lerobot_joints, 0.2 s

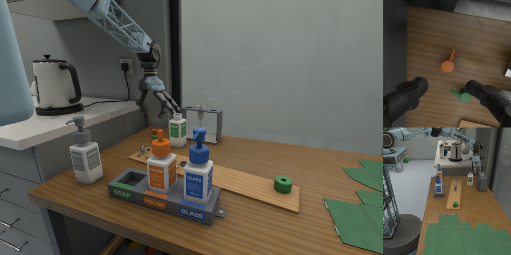R joints -37 81 -48 51 53 66 83, 904 291 109, -1 0 -100, 9 -100 0, 53, tips 0 -39 175, 30 125 157, 0 37 178, -30 124 157. Torso joints 644. Base. Camera 130 -193 339, 89 33 -32, 35 -94 0
{"j1.pos": -37.2, "j2.pos": 80.8, "j3.pos": -47.9, "j4.pos": 51.3, "j5.pos": 53.4, "j6.pos": 65.7, "j7.pos": 82.8, "grip.pos": 35, "thumb_x.pos": 0.0, "thumb_y.pos": -39.2, "thumb_z.pos": 175.4, "index_x.pos": 30.3, "index_y.pos": 124.8, "index_z.pos": 156.7, "middle_x.pos": 0.0, "middle_y.pos": 37.0, "middle_z.pos": 178.0, "ring_x.pos": -30.3, "ring_y.pos": 124.4, "ring_z.pos": 157.0, "t1.pos": 644.0, "forward.pos": 0.0, "left.pos": 0.0, "turn_left.pos": 0.0}

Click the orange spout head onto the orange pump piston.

{"j1.pos": -36.8, "j2.pos": 81.9, "j3.pos": -46.9, "j4.pos": 51.2, "j5.pos": 53.8, "j6.pos": 63.7, "j7.pos": 82.4, "grip.pos": 35, "thumb_x.pos": 0.0, "thumb_y.pos": -39.2, "thumb_z.pos": 175.4, "index_x.pos": 30.3, "index_y.pos": 125.0, "index_z.pos": 156.4, "middle_x.pos": 0.0, "middle_y.pos": 37.6, "middle_z.pos": 178.2, "ring_x.pos": -30.3, "ring_y.pos": 124.4, "ring_z.pos": 156.9, "t1.pos": 644.1, "forward.pos": 0.2, "left.pos": 0.0, "turn_left.pos": 0.0}
